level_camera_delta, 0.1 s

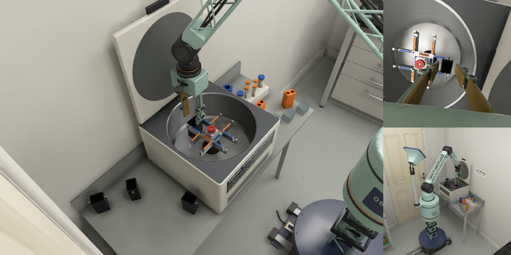R -55 922 841, -1 100 0, -77 -1 64, 57. Base. Camera 1167, -5 77 64, 100 6 0

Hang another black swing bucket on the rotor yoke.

R474466470500488499505
